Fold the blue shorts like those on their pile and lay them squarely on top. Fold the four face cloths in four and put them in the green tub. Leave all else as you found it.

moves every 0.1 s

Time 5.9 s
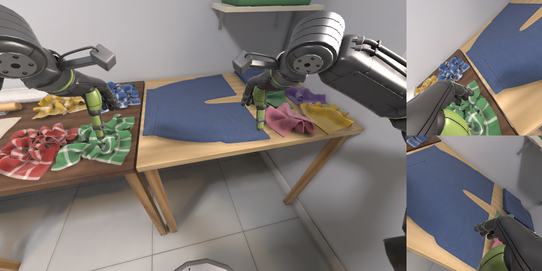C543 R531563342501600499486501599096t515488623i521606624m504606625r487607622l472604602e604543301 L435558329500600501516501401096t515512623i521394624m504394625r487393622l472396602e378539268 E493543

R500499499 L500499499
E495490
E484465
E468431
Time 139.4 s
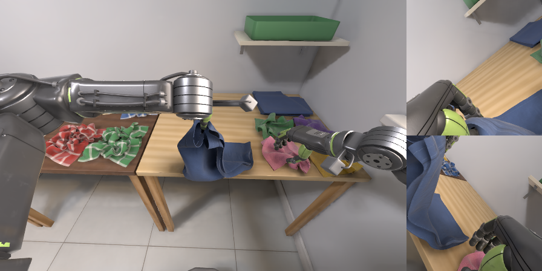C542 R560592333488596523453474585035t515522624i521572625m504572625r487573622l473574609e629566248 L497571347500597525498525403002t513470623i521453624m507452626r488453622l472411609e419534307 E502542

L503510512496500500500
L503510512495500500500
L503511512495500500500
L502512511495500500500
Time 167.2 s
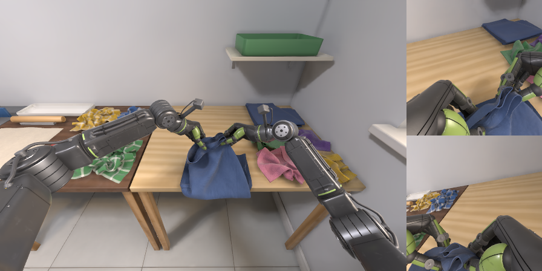C538 R513598367418554481484510598000t515535626i523550626m501550626r487547622l473549610e588599288 L496599364550585483493484401002t515470623i521452625m506453625r488453622l472411609e410565301 E500538

R502511511500499498500 L498513509500501501500e506503502
R502512511499499497500 L498513509499501501500e506501502
R502512512499499497500 L498512509e507504502
R502513511500499497500 L498513508
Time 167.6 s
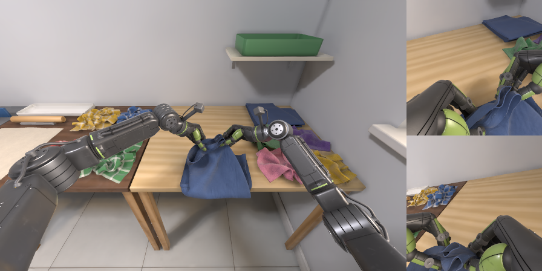C538 R513603371420555478482512598000t515535626i523550626m501550626r487547622l473549610e584598290 L497604369550585482492483402002t515470623i521452625m506453625r488453622l472411609e413566302 E500538

R502513511500499497500 L497514508
R501513511499499498500 L497514508499500500500
R501513510499499498500 L497514508t503474490
R502513510499499497500 L498514508
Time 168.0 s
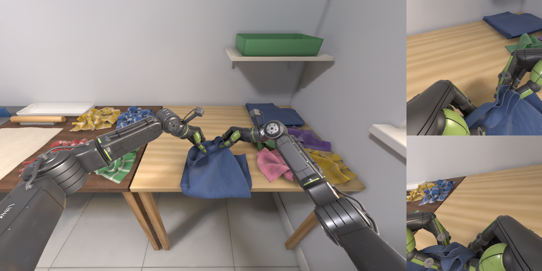C538 R513610375422557475479514597000t516535626i523550626m501550626r487547622l473549610e580596293 L496611372550584481492482402002t515470623i521452625m506453625r488453622l472411609e416569303 E500538

R502513510500499497500 L498513507500501501500
R502510508500499497500 L498511505
R502508505 L497508503
R502504503 L497504501
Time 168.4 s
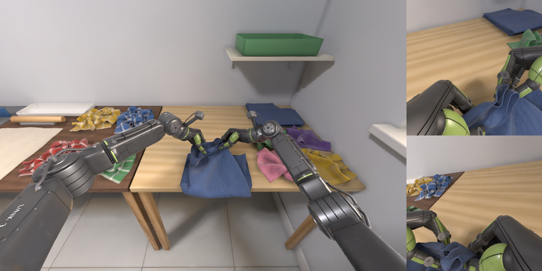C538 R513614378424559473478516596000t516535626i523550626m502550626r487547622l473549610e577595295 L496615375549585480491482402002t515470623i521452625m506453625r488453622l472411609e419572303 E500538

Rt503536484
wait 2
R502499501m503489495
hold
L497500499t503475491
Lt502480493i499510495m498504497r499496500l500503501
Rt503537483 Lt501494498i500491501m498491500r499484502l499505501
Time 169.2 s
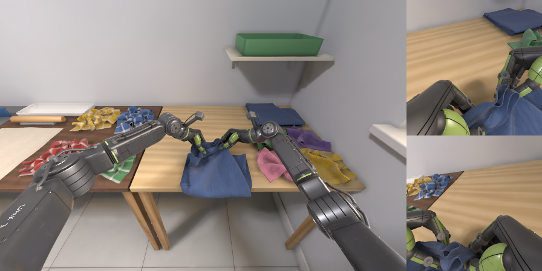C538 R513615378424559473478516596000t516535626i523551626m502549627r487547622l473549610e577595296 L496616375549585480491482402002t515469624i522452625m506452625r488452622l472412610e419572303 E500538

Lt500506501i500481501m499478500r498477501l501511500
L498499499t499510501i499481500m499481500r499481500l502514499
Lt499513502i498483499m500487499r500490499l501508499
Lt499507501i499491499m499493500r501494499
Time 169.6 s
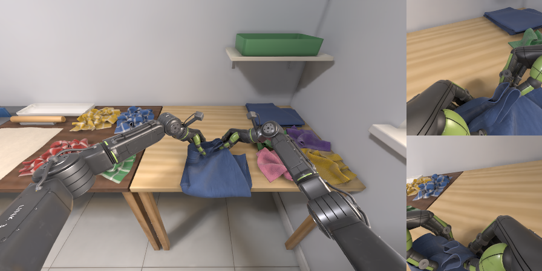C538 R514615379424559473478516596000t516535626i523551626m502549627r487547622l473549610e577595296 L496616375549585480491482402030t515476624i521431625m504432625r486430622l473426609e419572303 E500538

Lt500502500i500497500m500496500r501497499
hold
hold
L500498499
hold
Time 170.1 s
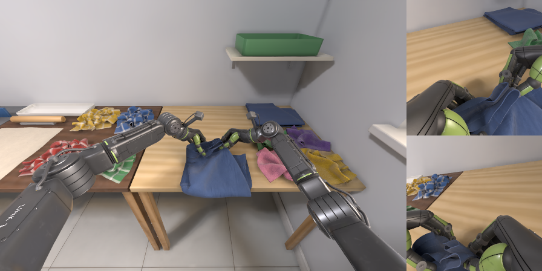C538 R514615379424559473478516596000t516535626i523551626m502549627r487547622l473549610e577595296 L496616376549585480491482402035t515478624i521428625m504428625r487427621l473426610e419572303 E500538

L499498498
L499498498
L499497499
hold
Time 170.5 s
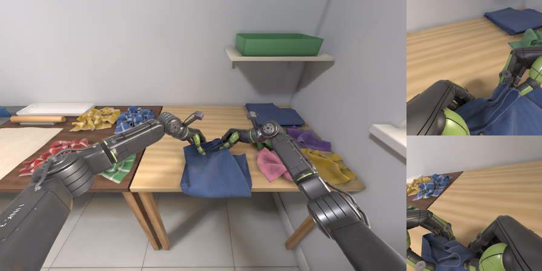C538 R514615379424559473478516596000t516535626i523551626m502549627r487547622l473549610e577595296 L496615375549585480491482402035t515478624i521428625m504428625r487427621l473426610e419571303 E500538

hold
L500498499
hold
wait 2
L499498499t500501500i500499500m500499500r500499500l500499500
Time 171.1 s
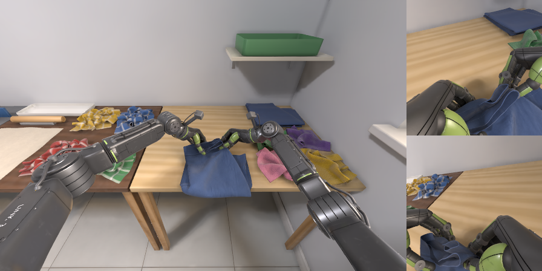C538 R514615379424559473478516596000t516535626i523551626m502549627r487547622l473549610e577595296 L496615375549585480491482402035t515478624i521428625m504428625r487427621l473426610e419571303 E500538

L498494499t500507500i500493500m500493500r500493500l500492500
L497488500501499500500
L494482501502499500500t500506500
L492479501502499500500
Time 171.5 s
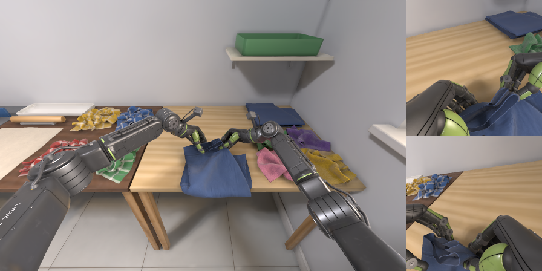C538 R514615379424559473478516596000t516535626i523551626m502549627r487547622l473549610e577595296 L494611376549585482492483402048t515485624i521421625m504421625r487421621l473418610e417569303 E500538

L491479500502499500500
L491480500502499500500e491489498
L489483500502498500500
L489485499503498500500
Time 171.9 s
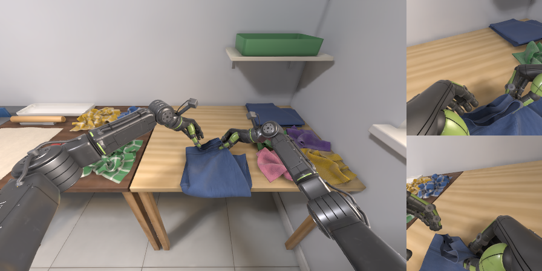C538 R514615379424559473478516596000t516535626i523551626m502549627r487547622l473549610e577595296 L490602377549586486494487401050t515486624i521421625m504421625r487420621l473418610e413565302 E500538

L487489498503499500500
L486489497503499499500
L484490496503498499500
L484491496502498498500
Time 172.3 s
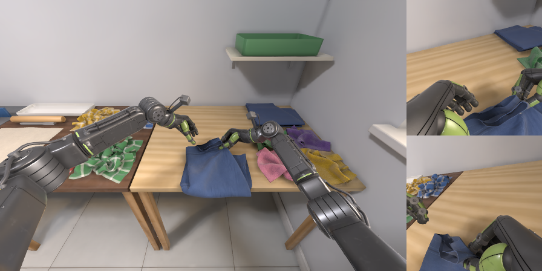C538 R514615379424559473478516596000t516535626i523551626m502549627r487547622l473549610e577595296 L484598376550586491497491400050t515486624i521421625m504421625r487420621l473418610e407564300 E500538

L483492495502499498500
L481492494502499498500
L479493493503498498500
L479494492503498497500
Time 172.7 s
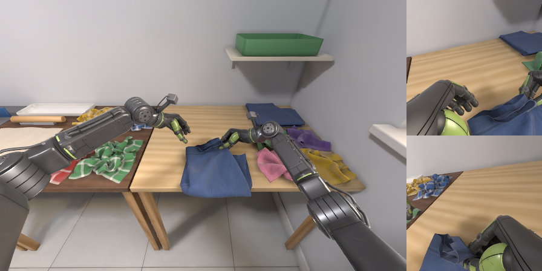C538 R514615379424559473478516596000t516535626i523551626m502549627r487547622l473549610e577595296 L476595374553585495499495400050t515486624i521421625m504421625r487420621l473418610e399564295 E500538

L478495491503499497500
L477496491502499497500
L481497492502499497500e484499487
L486499494502499498500
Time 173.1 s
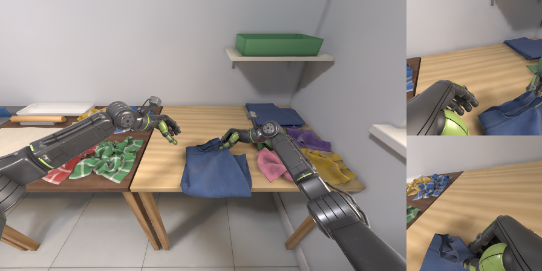C538 R514615379424559473478516596000t516535626i523551626m502549627r487547622l473549610e577595296 L467594370557582500501499400050t515486624i521421625m504421625r487420621l473418610e391565288 E500538

L493499496
L499499498
hold
hold
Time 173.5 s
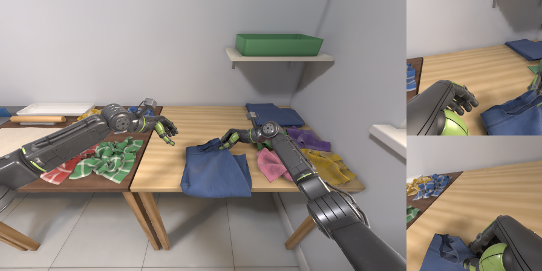C538 R514615379424559473478516596000t516535626i523551626m502549627r487547622l473549610e577595296 L465594370557582501501500400050t515486624i521421625m504421625r487420621l473418610e389565286 E500538

hold
hold
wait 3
R501499499497502500500
R502500499494505501500
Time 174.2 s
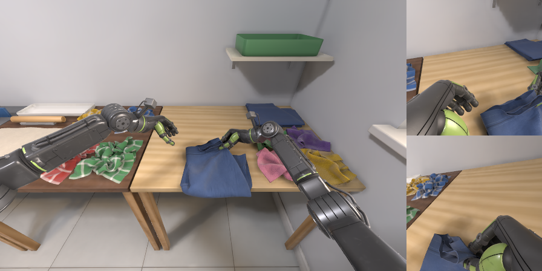C538 R514615379423559473481519596000t516535626i523551626m502549627r487547622l473549610e577595296 L465594370557582501501500400050t515486624i521421625m504421625r487420621l473418610e389565286 E500538

R502501498491508502500
R503502497489510503500 L501499499
R503502498488511503500
R503503498487511503500
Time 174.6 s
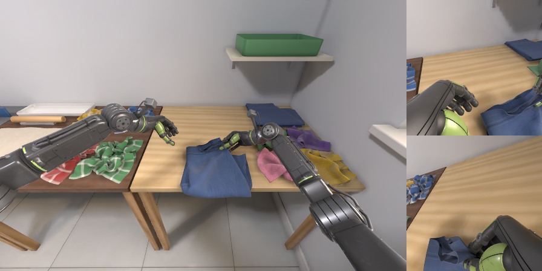C538 R515616379418551476494534594000t515535626i523551626m502549627r487547622l473549610e578596295 L465594370557582501501500400050t515486624i521421625m504421625r487420621l473418610e389565287 E500538

R503503497487511503500
R503503497487511503500
R502502498488511503500
R502501498488511503500
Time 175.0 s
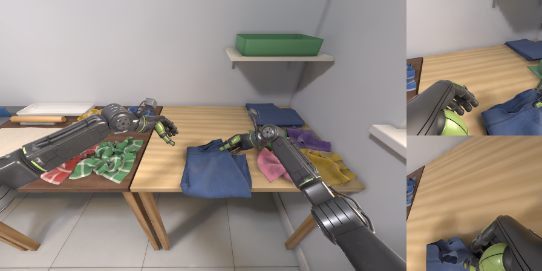C538 R516618378412544482508552585000t515535626i523551626m501549627r487547622l473549610e579597293 L465594370557582501501500400050t515486624i521421625m504421625r487420621l473418610e389565287 E500538

R503502497487511503500
R503503497487511502500
R502502498490509502500
R502500498493506502500
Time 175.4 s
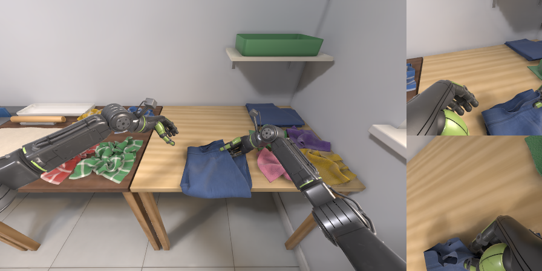C538 R516619378409539488518566573000t515535626i523551626m501550627r487547622l473549610e580597293 L465594370557582501501500400050t515486624i521421625m504421625r487420621l473418610e389565287 E500538

hold
R501499499499501500500
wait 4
R500498499t504531487i497485493m503492495r500502500l499502500
R500497499t502514494i498499498m502505499r500507500l498511501
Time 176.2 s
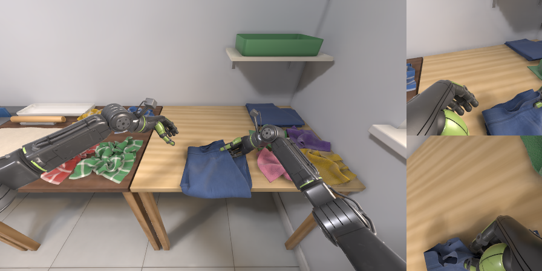C538 R517619378408538489519567571000t514536626i521551626m502550627r487547622l473549610e580597293 L465594370557582501501500400050t515486624i521421625m504421625r487420621l473418610e389565287 E500538

Rt501495498i500513500m501515499r499517501l499518501
R500498499t501487499i502512499m501517499r500519500l500520500
Rt501484500i502516499m502516499l501512499
Rt500489500i501512499m501508499r501508499l501506499
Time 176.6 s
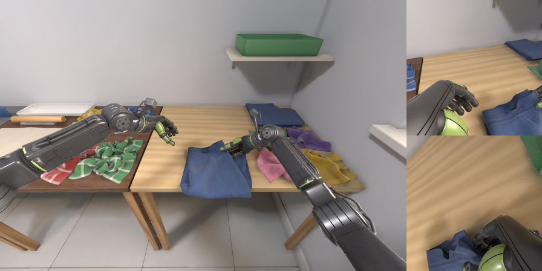C538 R517619378408538489519567571025t515527624i521565625m504567626r487566622l472570610e580597293 L465594370557582501501500400050t515486624i521421625m504421625r487420621l473418610e389565287 E500538

Rt500497500i501506500l501502499
Rt500501500i500500501m500499500
hold
R502498499
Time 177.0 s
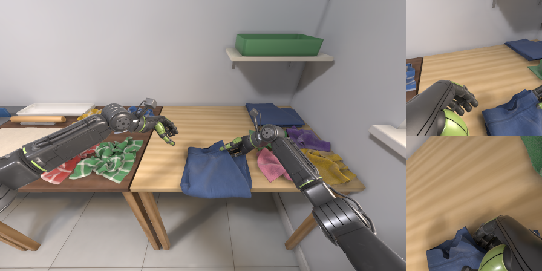C538 R516619378408538489519567571031t515524624i521571626m504569625r487569621l473571609e580597293 L465594370557582501501500400050t515486624i521421625m504421625r487420621l473418610e389565287 E500538

R508496500
R514493501
R517492500i500499499e510493501
R518493500
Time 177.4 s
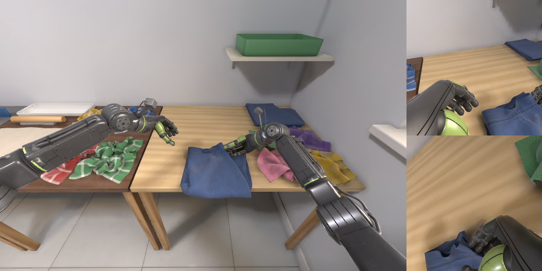C538 R521617379408538489519567571030t515524624i521570626m504569625r487570621l473571609e583595293 L465594370557582501501500400050t515486624i521421625m504421625r487420621l473418610e389565287 E500538

R518493500
R517492500
R517492500
R517493500
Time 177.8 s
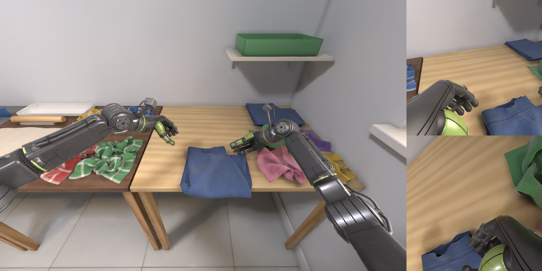C538 R529614379408538489519567571030t515524624i521569625m504569625r487570621l473571609e586593293 L465593370557582501501500400050t515486624i521421625m504421625r487420621l473418610e389565287 E500538

R517493500
R517492500
R517492500
R517493500
